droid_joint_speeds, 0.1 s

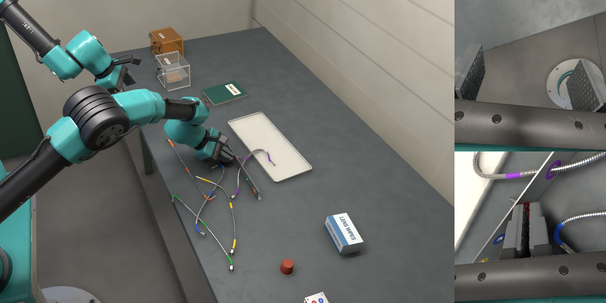R joints -23 58 76 94 -42 123, 768 17 32, 72 -21 -66, -53 -79 -32, 4. L joints -14 7 138 -69 26 -134, 499 217 194, 48 0 -88, -36 -91 -20, 94. Camera 429 -876 953, 26 68 -69, 95 -32 4

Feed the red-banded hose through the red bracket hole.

[0.03, -0.05, 0.08, -0.10, 0.19, 0.12, 1.00, 0.00, 0.00, 0.00, 0.00, 0.00, 0.00, 0.00]
